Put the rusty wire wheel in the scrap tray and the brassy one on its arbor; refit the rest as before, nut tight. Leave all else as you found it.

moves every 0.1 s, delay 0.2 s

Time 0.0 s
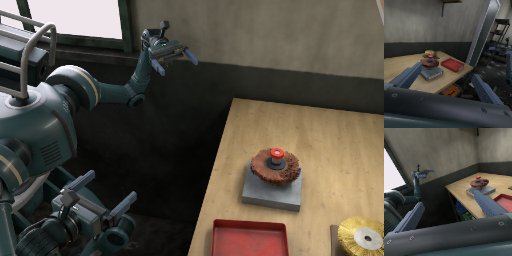C537 R452668420552506585585505447110e390730390 L487668553547508412412504453110e435732613

hold
B504500498
B514501493
B528502487
B542502481
B551503476
B557503474
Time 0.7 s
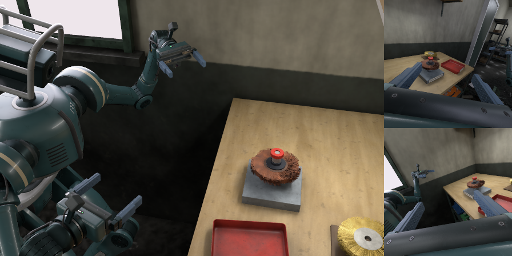C537 R457667416555506583583505445110e394730388 L496668547544508411410505456110e443732611

B559503473
B557503473
B552502475
B544502479
B532502485
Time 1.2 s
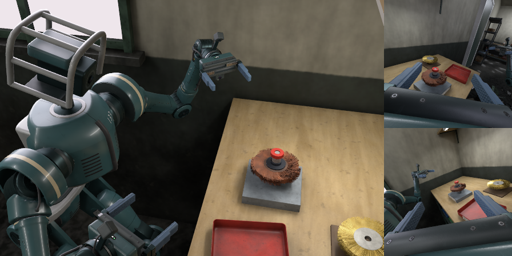C537 R478668398563506577577505437110e411730378 L530668525535508407406504465110e482732594

B519501491
hold
hold
hold
hold
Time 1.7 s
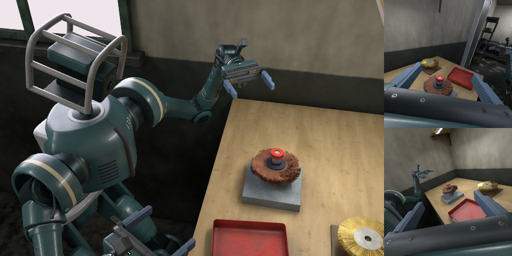C537 R485668391566506575575505434110e419730372 L543668515531508405405504469110e501732584

hold
hold
L501501497505501496460
L503502493510501492460
L506504487518503485460
L509506483526506479460
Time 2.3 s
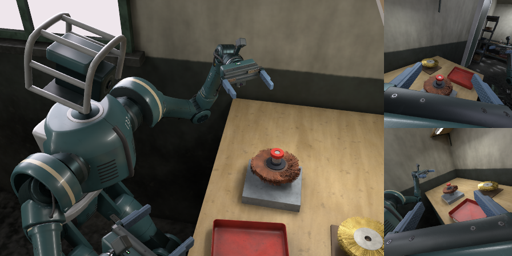C537 R485668391566506575575505434110e419730372 L543669515531510405405508470106e501731585

L510507481529509477468e517454508
L509507482530511478500e520458499
L510507483530514479500e528468481
L510508483530517479500e532475468
L510508481529520480500e530476463
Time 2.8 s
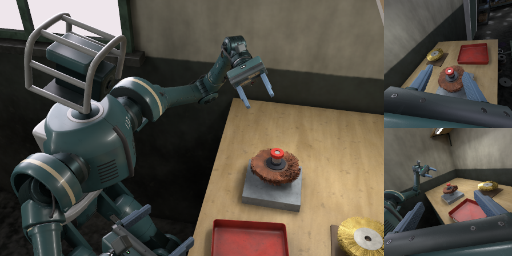C537 R485668391566506575575505434110e419730372 L547672505528542414414551497061e509711589

L509508480530523481500e524471467
L509508480530526483500e517462475
Re499500500 L509508482529528485500e512458479
L509509483527530488500e509459476
L509510482527531490500e506458473
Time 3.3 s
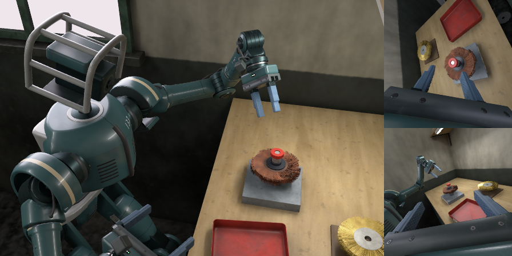C537 R485668391566506575575505434110e419729372 L552676495519576438451562561056e523694571

L508511482526533492500e503459471
L508511484525535495500e501461467
L507514487523534498500e498464468
L506516489521533501500e496469467
L504514494516526502500e496478474
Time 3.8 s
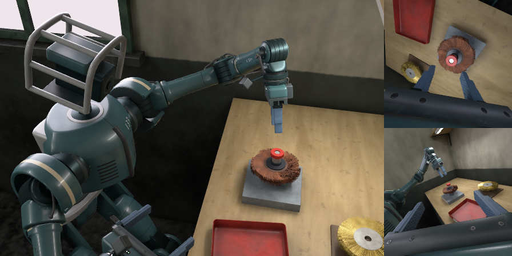C537 R485668391566506575575505434110e419729372 L557682485507597475511524596056e526672555

L502511498510517502500e497487484
L501506500505509501500e498494493
L500503500
hold
L500500500500500500500
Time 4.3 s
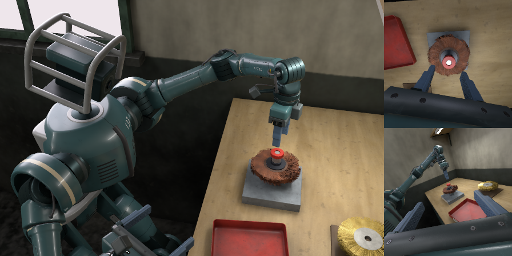C537 R485668391566506575575505434110e419729372 L559688483500600500550501587056e524661544

hold
L500500500500500500494
L500503500500502500500
L500506500500504500500e499499503
L500512501500507500500e499499505
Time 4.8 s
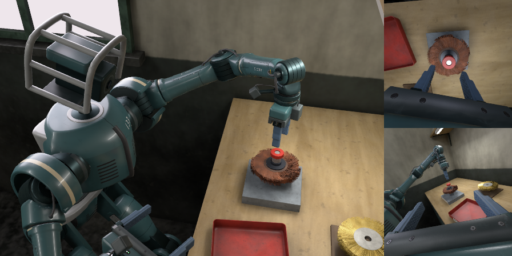C537 R485668391566506575575505434110e419729372 L558688483500600500551500586054e524661544

L500517501500512500500e501503506
L500522501500515500500
L500524501501516500500
L500521501501514501500
L500516500500512501500
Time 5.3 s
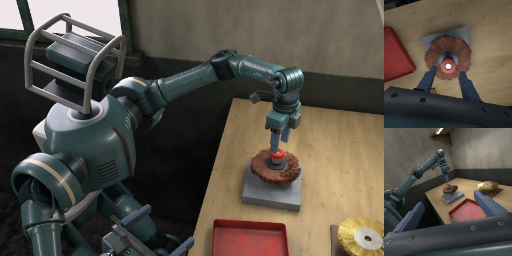C537 R485668391566506575575505434110e419729372 L558696483500600500565500576050e524663546

L500511500500507500500
L500505500500503500500
hold
hold
L500500500500500500460
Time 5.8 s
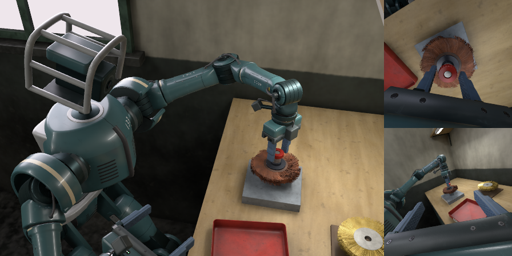C537 R485668391566506575575505434110e419729372 L558704483499600501578500563050e526667548

L500500500500500500460
L500500500500500500460
L500500500500500500461
hold
hold
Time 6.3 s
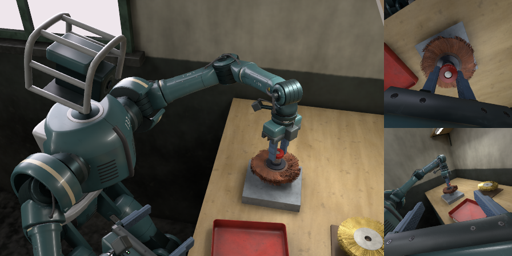C537 R485668391566506575575505434110e419729372 L558704483499600501578500562036e526667548

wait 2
L501500500500475500500
L501500501501450499500
L501500501501442499500e497492501
L501500501501441500500
L501500500502441500500
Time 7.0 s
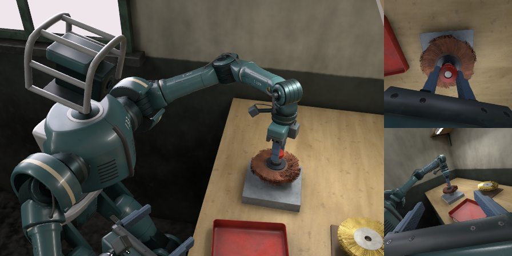C537 R485668391566506575575505434110e419729372 L558704483499600501541500591036e526666548

L500500500502442500500
L500500500502442500500
L500500500501442500500e497492499
L500500499501442500500
L500500499502442500500
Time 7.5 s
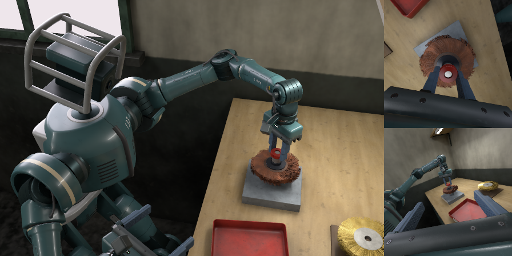C537 R485668391566506575575505434110e419729372 L558704484499600501436498577036e524664548

L501500499502442500500
L501500499501442500500e497492498
L501500499500442500500
L501500498501442499500
L501500498501441499500
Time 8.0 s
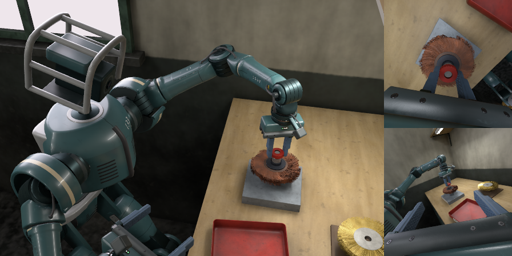C537 R485668391566506575575505434110e419729372 L558703484498600501403498477036e523660548

L501500498501442499500e496491498
L501501499501442500500
L501501499501442500500
L501501499501442500500e495490497
L501501499502442500500
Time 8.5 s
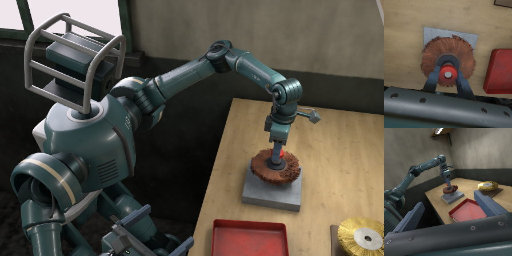C537 R485668391566506575575505434110e419729372 L558703483498600501478500402035e521656548

L501501499502442500500
L501501499502442500500
L501501499502442500500
L501501499502441500500e498495495
L501501499502442500500
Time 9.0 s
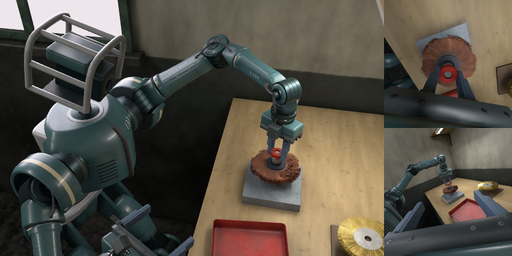C537 R485668391566506575575505434110e419729372 L558703483499600500578501437035e518651547

L501501499501446501500
L501501499501466501500
hold
hold
hold
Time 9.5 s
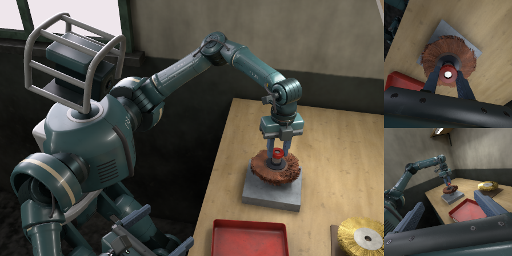C537 R485668391566506575575505434110e419729372 L558703483499600501598501518035e517648545

L500500500500500500500
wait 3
L501500500500500500510
L501500500500500500508
hold
hold
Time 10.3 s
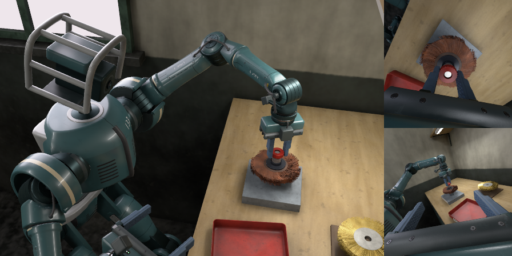C537 R485668391566506575575505434110e419729372 L559703483499600501598501519041e517648545

L499500499500510500500
L499501499500532500500
L499501500499550500500
L500500501499556501500
L500499501500557500500
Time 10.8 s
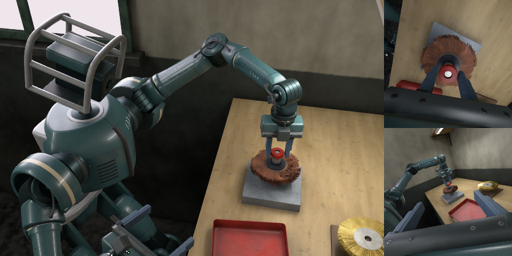C537 R485668391566506575575505434110e419729372 L558703483499600501599501486043e517649546

L500500500500557500500
L500500500499557500500e503506502
L500500500499557500500
L500499500499557500500
L500500500500557500500
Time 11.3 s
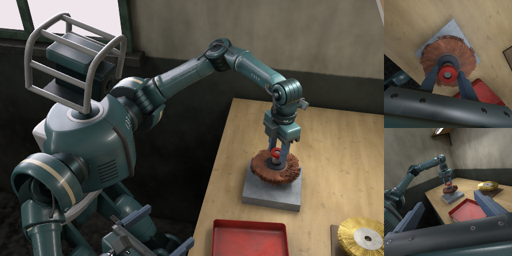C537 R485668391566506575575505434110e419729372 L558703483499600501533501406043e520654547

L501500500500557500500
L500500500499557500500
L500500500499557500500e502504502
L500500501500557500500
L500500500500557500500
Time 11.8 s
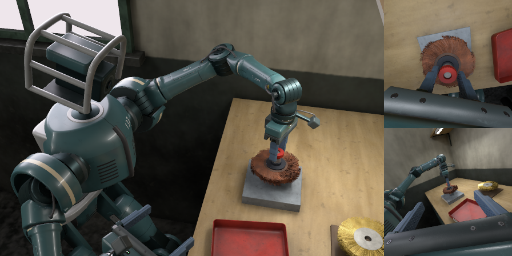C537 R485668391566506575575505434110e419729372 L558703483499600501431500427043e522659548

L500500500499557501500
L500500500499557500500
L500500500499557500500e502504500
L500500500500557500500
L500500500500557500500
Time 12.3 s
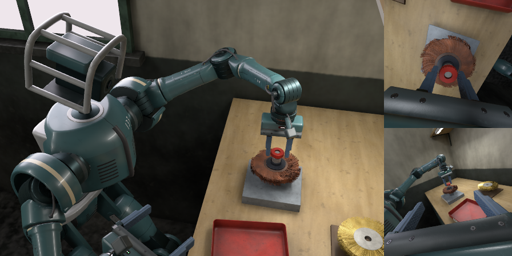C537 R485668391566506575575505434110e419729372 L558703483500600501404499528043e524662549

L500500500500557500500
L500500500499557500500
L500500500499557501500e501503500
L500501500500557500500
L500500500500557500500
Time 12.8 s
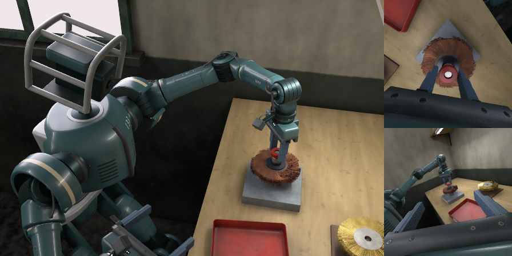C537 R485668391566506575575505434110e419729372 L558703483499600500480500598043e525665549

L500500500500558500500
L500500500499548500500
L500500500500526500500
hold
hold
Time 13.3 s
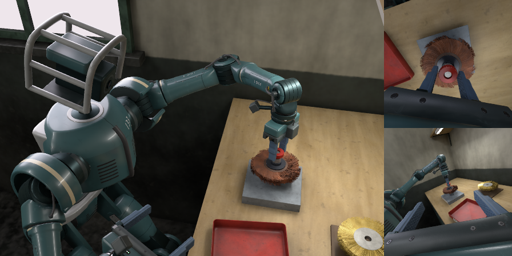C537 R485668391566506575575505434110e419729372 L558703483499600500570501571043e526668548

hold
L500500500500500500460
L500500500500500500460
L500500500500500500460
hold
L500500500500490500500
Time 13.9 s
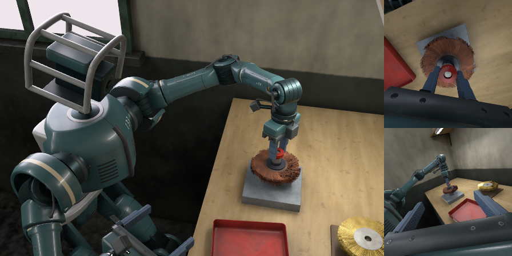C537 R485668391566506575575505434110e419729372 L558703483499600501572500569036e526668548

L500500500500468500500e498494501
L500500500500450500500
L500500500501444500500
L500500500501443500500
L500500500501443500500
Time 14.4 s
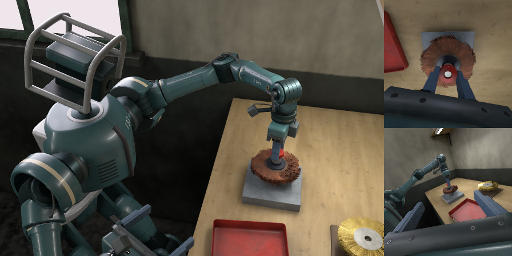C537 R485668391566506575575505434110e419729372 L558703483499600500536500593036e526666548

L500500500501443500500e497493500
L500500500501443500500
L500500500501443500500
L500500500501443500500
L500500500501443500500e497493499
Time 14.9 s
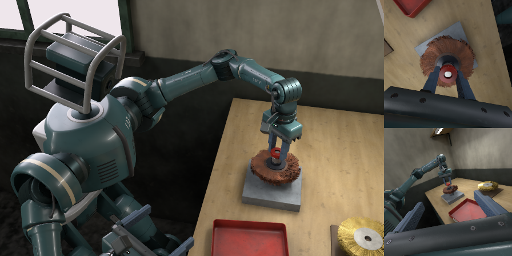C537 R485668391566506575575505434110e419729372 L558703483499600501434499575036e524664549

L500500499501443500500
L500500499501443500500
L500500499500443500500
L500500499500443500500e497492500
L500501499500443500500
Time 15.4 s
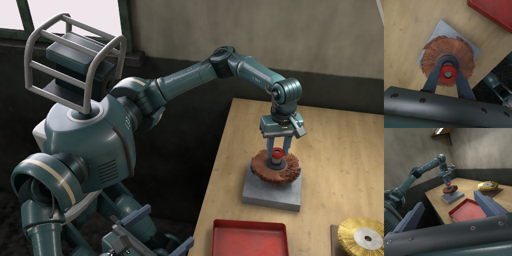C537 R485668391566506575575505434110e419729372 L558703483499600502403499476035e523660548

L500501499501443500500
L500501499501443500500
L500501499501443500500e495491499
L500501500501443500500
L500501500501443500500
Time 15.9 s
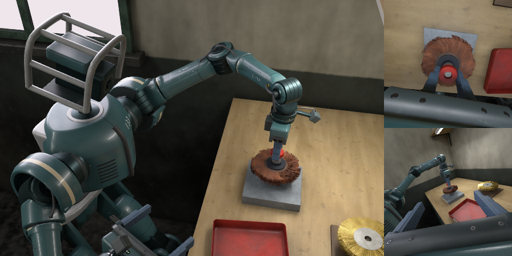C537 R485668391566506575575505434110e419729372 L558703483499600501477501403035e522657548

L500501500502443500500
L500501500502443500500
L500501500501443500500e494489496
L500501500501443501500
L500501500501443501500
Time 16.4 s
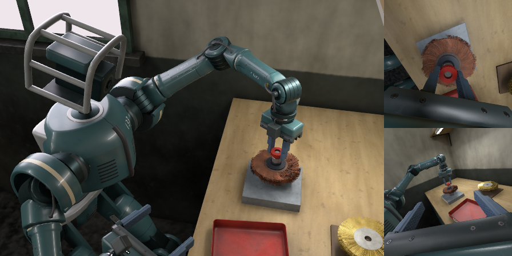C537 R485668391566506575575505434110e419729372 L558703483499600500576501435035e519652547

L500501500501452501500
L500501500501474501500
hold
L500501500500499501500
hold
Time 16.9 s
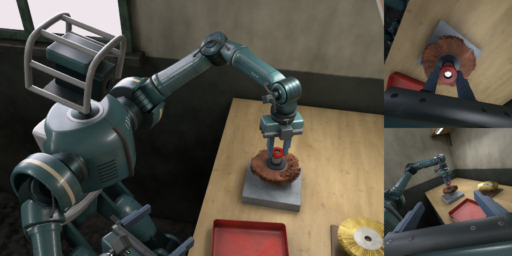C537 R485668391566506575575505434110e419729372 L558702483499600501599500517035e517648546

hold
L500501500500501501510
L500501500500501501508
hold
hold
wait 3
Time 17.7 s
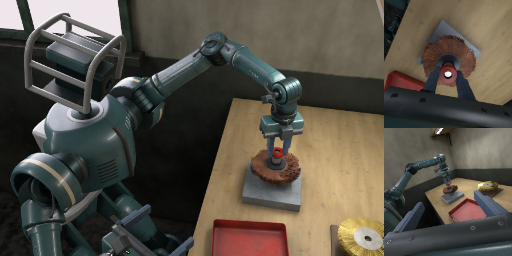C537 R485668391566506575575505434110e419729372 L558702483499600501598501518035e517648546

L500499500500500500500
L500500500500509500500
L500500500500532500500
L500500500499550500500
L500500500499556500500
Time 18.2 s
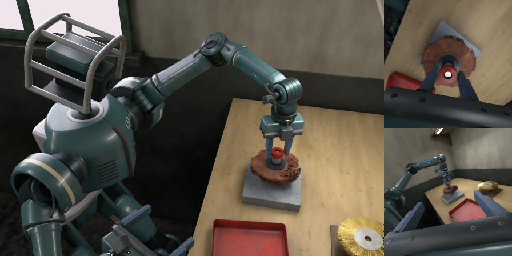C537 R485668391566506575575505434110e419729372 L558703483499600501599501512043e517648546

L500500500500557500500e503506502
L500500500500557500500
L500499500499557500500
L501500501499557500500
L500500500500557500500
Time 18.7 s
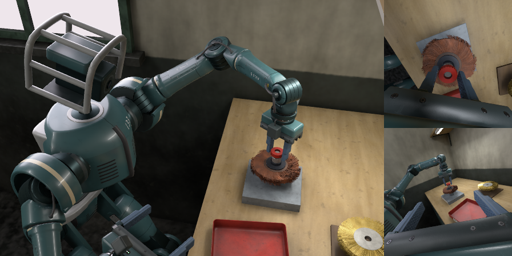C537 R485668391566506575575505434110e419729372 L558703483499600501561502421043e520653547

L500501499500557500500
L500500500499557500500e502505502
L500500501499557500500
L500500500499557500500
L500501500500557500500
